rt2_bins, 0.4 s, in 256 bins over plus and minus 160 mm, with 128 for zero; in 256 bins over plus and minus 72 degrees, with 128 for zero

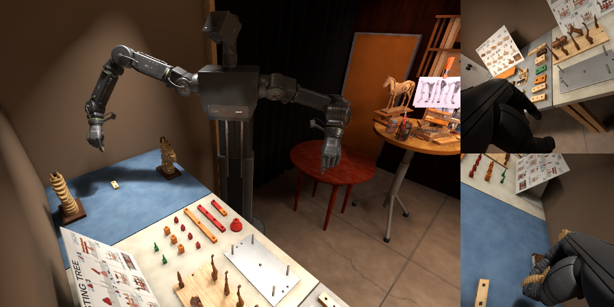R 263 -615 223, 0 0 -100, 95 32 0, 3, tips 13 29 105, 13 50 106, 6 38 54, -9 35 48, -18 35 44. L 402 400 299, 0 0 -100, -98 20 0, 15, tips 13 -20 104, 12 -59 105, 5 -36 62, -8 -34 55, -18 -33 50. Base. Camera 1168 195 789, -85 -15 -51, -17 99 -2

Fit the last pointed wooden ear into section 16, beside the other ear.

0 128 129 145 128 128 128 255 128 128 128 128 128 128 128 128 128 128 128 128 128 128 128 128 128 145 128 128 128 207 128 128 128 128 128 128 128 128 128 128 128 128 128 128 128 128 128 128
